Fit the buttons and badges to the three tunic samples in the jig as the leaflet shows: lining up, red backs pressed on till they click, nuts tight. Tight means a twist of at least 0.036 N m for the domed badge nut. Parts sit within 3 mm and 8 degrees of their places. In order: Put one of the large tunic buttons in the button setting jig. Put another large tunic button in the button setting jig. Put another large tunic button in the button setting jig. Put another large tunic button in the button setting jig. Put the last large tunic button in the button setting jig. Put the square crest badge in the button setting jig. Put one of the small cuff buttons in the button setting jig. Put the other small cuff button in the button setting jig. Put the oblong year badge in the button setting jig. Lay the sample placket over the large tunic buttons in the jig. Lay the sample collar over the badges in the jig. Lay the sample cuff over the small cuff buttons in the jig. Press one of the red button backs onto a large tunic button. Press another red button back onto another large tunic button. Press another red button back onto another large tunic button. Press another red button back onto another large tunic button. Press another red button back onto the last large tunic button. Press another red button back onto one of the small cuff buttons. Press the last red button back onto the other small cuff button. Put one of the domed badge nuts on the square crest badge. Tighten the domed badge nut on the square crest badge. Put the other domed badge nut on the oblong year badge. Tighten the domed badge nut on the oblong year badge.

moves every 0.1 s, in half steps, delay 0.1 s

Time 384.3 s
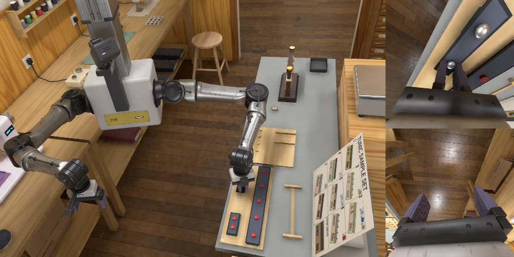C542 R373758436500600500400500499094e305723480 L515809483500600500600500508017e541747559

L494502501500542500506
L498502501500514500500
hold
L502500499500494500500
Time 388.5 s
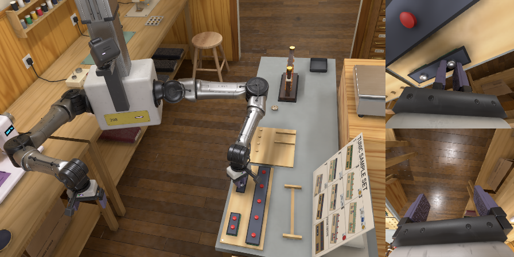C542 R373758436500600500400500499094e305723480 L513809489500600500411500454017e542741563

L510502500500606500500
L511502499500606500500
L509502496500606500500
L508502494500606500500
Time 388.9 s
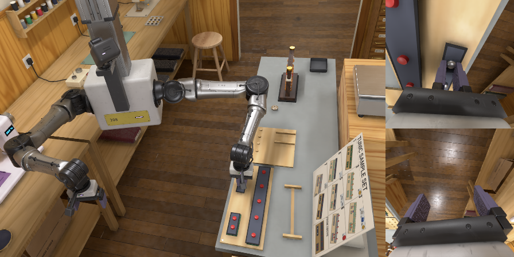C542 R373758436500600500400500499094e305723480 L516809489499600500405499532017e542740563

L506502493500606500500
L504502493500606500500
L504502491500602500500
L502502492500588500500
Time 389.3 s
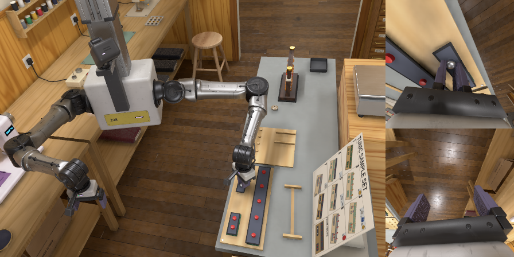C542 R373758436500600500400500499094e305723480 L518809487499600500456500590017e541741563

L499502494500568500500
L499500498500538500500
L500500500500514500500
hold
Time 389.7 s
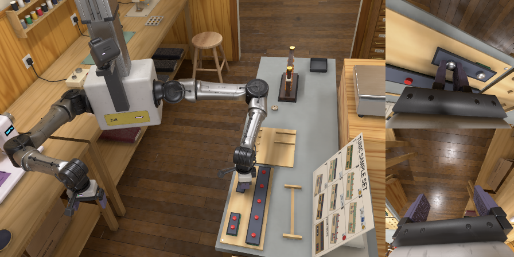C542 R373758436500600500400500499094e305723480 L518809486499600501505500600017e541743561

hold
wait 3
L500500500500514498500
L499500498500528500500
L499500498500534500500
